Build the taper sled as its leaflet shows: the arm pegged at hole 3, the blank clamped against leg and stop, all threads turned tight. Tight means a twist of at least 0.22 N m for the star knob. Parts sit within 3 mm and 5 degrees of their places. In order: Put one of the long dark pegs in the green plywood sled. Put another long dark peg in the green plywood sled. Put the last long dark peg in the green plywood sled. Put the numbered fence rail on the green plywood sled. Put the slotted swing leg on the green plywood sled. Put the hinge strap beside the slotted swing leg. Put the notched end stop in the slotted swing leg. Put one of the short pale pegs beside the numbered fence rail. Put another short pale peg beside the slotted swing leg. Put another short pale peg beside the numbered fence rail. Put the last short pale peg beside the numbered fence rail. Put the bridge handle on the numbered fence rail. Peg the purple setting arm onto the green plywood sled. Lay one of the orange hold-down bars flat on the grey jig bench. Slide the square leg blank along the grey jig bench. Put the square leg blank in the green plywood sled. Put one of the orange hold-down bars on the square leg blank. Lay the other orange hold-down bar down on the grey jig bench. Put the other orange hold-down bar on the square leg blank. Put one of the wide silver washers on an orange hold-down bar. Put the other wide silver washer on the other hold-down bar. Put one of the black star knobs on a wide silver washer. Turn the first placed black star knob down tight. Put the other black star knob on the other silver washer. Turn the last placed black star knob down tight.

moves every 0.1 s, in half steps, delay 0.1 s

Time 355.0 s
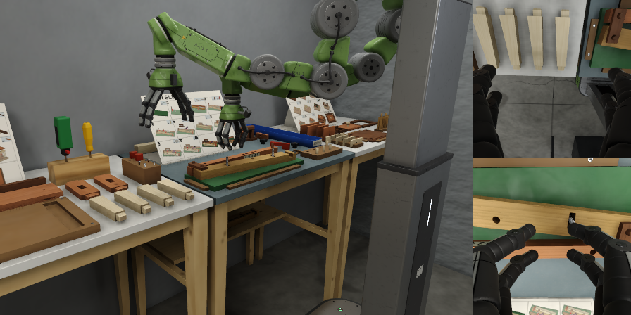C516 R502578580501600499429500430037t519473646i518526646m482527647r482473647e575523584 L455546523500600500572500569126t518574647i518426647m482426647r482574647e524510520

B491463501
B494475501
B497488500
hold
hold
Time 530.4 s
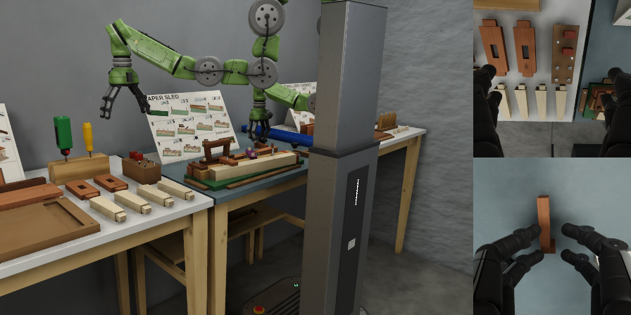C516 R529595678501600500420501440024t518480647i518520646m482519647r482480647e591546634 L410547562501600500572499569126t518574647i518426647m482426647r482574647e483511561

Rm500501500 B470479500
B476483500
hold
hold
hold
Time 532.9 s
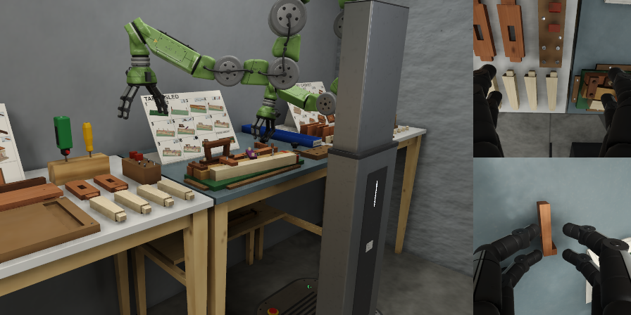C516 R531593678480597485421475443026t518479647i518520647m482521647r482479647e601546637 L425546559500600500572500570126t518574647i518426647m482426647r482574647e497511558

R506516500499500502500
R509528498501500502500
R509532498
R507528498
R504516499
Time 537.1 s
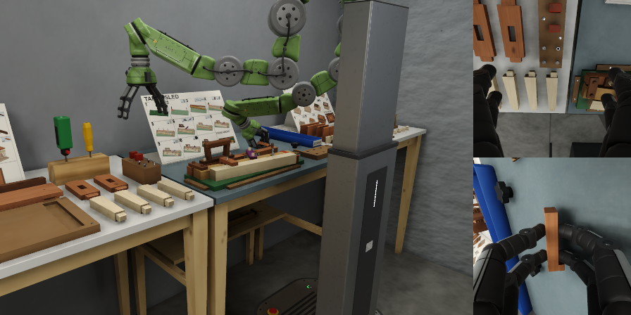C516 R533600672558568544445573459009t518487646i518512646m482512646r482487647e571537633 L425546559500600500572500569126t518574647i518426647m482426647r482574647e497511558

hold
hold
hold
R501498498t500506498i500493498m500492498r500509497
R499498498t500501500i500499500m500499500r500501500
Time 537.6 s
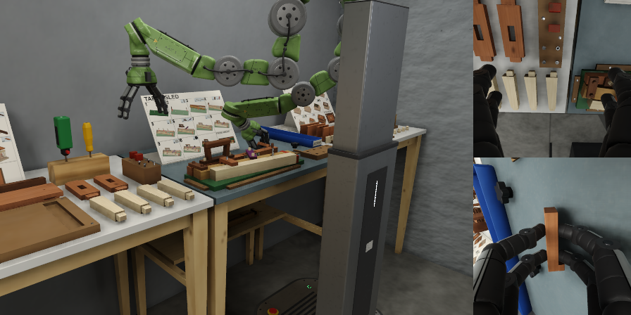C516 R533600672559568544445573459009t518487646i518512646m482512646r482487647e571537633 L425546559500600500572500570126t518574647i518426647m482426647r482574647e497511558

R499498498t500499500i500501500m500501500r500499500
R497496495t500498499i500501499m500501499r500499499
R495494495t500498499i500502499m500502499r500498499
R495494495t500497500i500502500m500502500r500498500
R495494495t500492500i500509500m500509500r500491500
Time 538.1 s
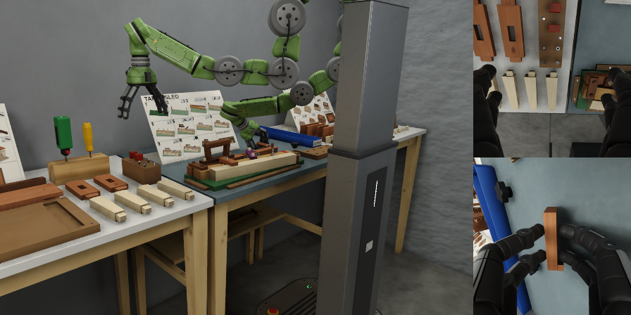C516 R532600671559568544445573459015t518484646i518515646m482515646r482485646e569536632 L425546559500600500572500570126t518574647i518426647m482426647r482574647e497511558

R495494495t500487501i500513501m500513501r500487500
R494492492i500512501
R493490490m500507500r500493500
R495486495496500505500
R501482502492500512500
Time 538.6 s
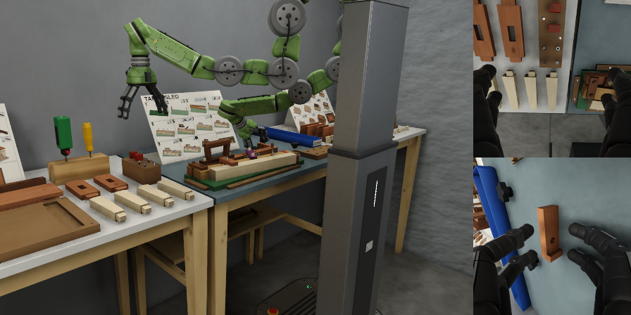C516 R529598669558568544445573459041t518471647i518528647m482528647r482472647e567534632 L425546559500600500572500570126t518574647i518426647m482426647r482574647e497511558

R506486508486500521500m500501500
R508492509480500526500
R509494511477500529500
R507496510477500531500
R507500510477500529500
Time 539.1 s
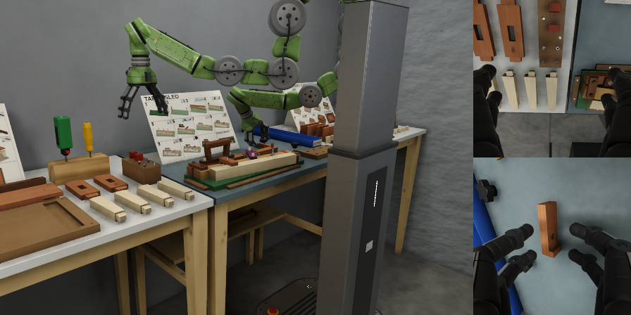C516 R530595671543584533433554450042t518471647i518528647m482529647r482471647e578538633 L425546559500600500572500570126t518574647i518426647m482426647r482574647e497511558

R507502510477500529500
R507500510477500531500
R507502510479500531500
R509506511479500529500
R507508510480500528500
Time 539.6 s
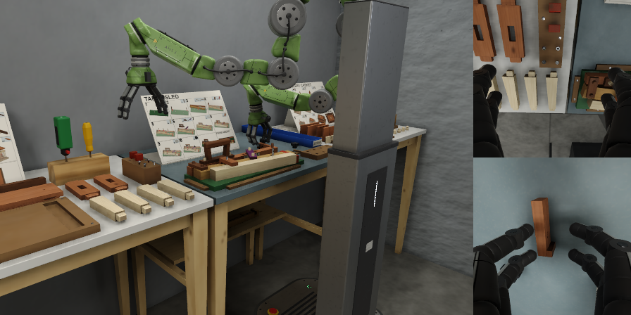C516 R530596673516598513422520441042t518471647i518529647m482529647r482471647e591544635 L425546559500600500572500570126t518574647i518426647m482426647r482574647e497511558

R506512508484500520500
R505516504490500512500
R504510501496500507500
hold
hold
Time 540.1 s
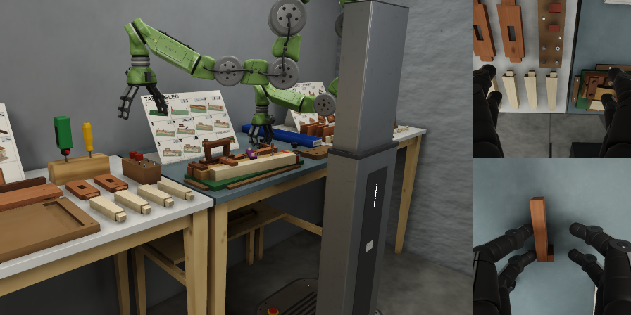C516 R531600674499600500420500440042t518471647i518529647m482529647r482471647e597547635 L425546559500600500572500570126t518574647i518426647m482426647r482574647e497511558

hold
R508500502496500505500t500504500i500497500m500497500r500503500
R514502502491500510500t500506500i500494500m500495500r500505500
R516502502489500516500t500506500m500495500r500505500
R518502503489498518500t500505500i500495500m500495500r500505500
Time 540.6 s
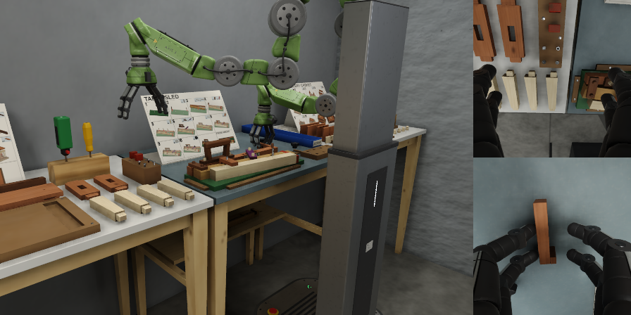C516 R532600674494600496420493440034t518475647i518525647m482526647r482475647e599547635 L425546559500600500572500570126t518574647i518426647m482426647r482574647e497511558

R518502501487498515500t500506498i500492498m500492498r500508498
R516502501487500515500t500516494i500478492m500478492r500522492
R515502500490500514500t500499500i500500501m500499500r500501500
R510500501493500510500t500495502i500506502r500495502
R506500500t500492503i500510503m500509503r500491503
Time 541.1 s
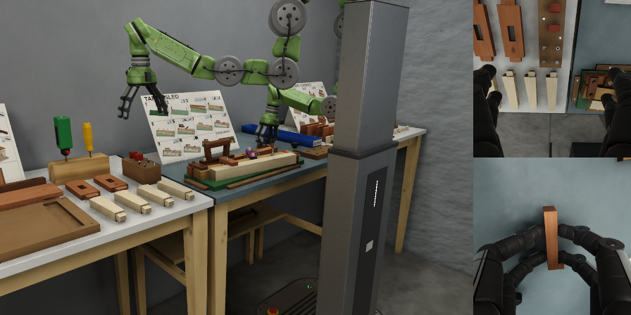C516 R535600674480597486423476441016t518483645i518515645m482515644r482485645e605549633 L425546559500600500572500570126t518574647i518426647m482426647r482574647e497511558

Rt500497501i500505501m500505502r500495502
Ri500501500m500502501r500499501
Rt500501500
Rt500504500i500497500m500496500r500504500
Rt500506500i500495500m500494500r500506500
Rt500506500i500495500m500494500r500506500
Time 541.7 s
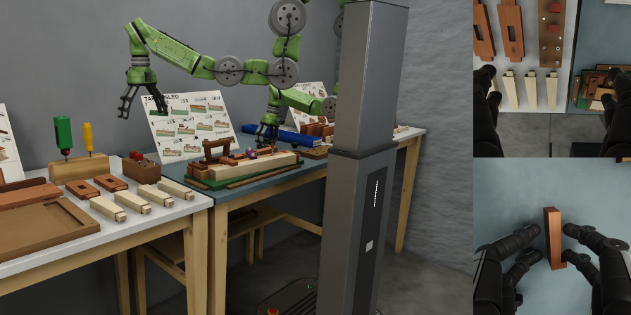C516 R536601674479597485423474442025t518480647i518521647m482521647r482479647e605549633 L425546559500600500572500570126t518574647i518426647m482426647r482574647e497511558

Rt500506500i500495500m500494500r500506500
Rt500506500i500495500m500494500r500506500
Rt500506500i500495500m500494500r500506500
Rt500502499i500497499m500496498r500504498
Rt500506497i500490496m500489495r500510495
